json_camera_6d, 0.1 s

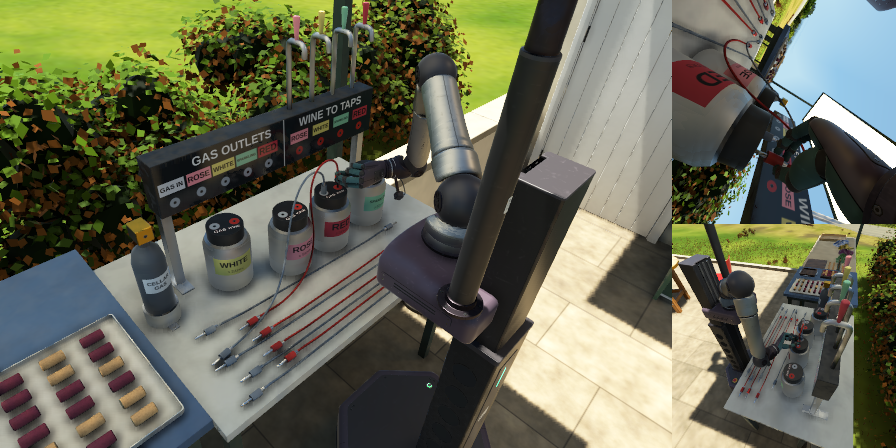R 13 -149 1384, -94 -17 29, -34 50 -80, 9, tips 15 32 124, 25 58 126, 7 56 125, -10 43 56, -22 42 51. Base. Camera 993, 5 -78 -62
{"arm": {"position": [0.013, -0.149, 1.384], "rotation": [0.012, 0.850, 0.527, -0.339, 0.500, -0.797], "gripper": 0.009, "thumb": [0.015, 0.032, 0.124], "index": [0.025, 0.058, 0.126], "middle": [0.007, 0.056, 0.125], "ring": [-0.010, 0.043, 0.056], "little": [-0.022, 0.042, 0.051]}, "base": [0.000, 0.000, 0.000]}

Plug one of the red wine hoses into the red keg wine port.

{"arm": {"position": [0.013, -0.141, 1.390], "rotation": [0.012, 0.852, 0.524, -0.339, 0.496, -0.799], "gripper": 0.000, "thumb": [0.018, 0.059, 0.113], "index": [0.022, 0.044, 0.120], "middle": [0.005, 0.043, 0.118], "ring": [-0.011, 0.043, 0.055], "little": [-0.021, 0.042, 0.051]}, "base": [0.000, 0.000, 0.000]}
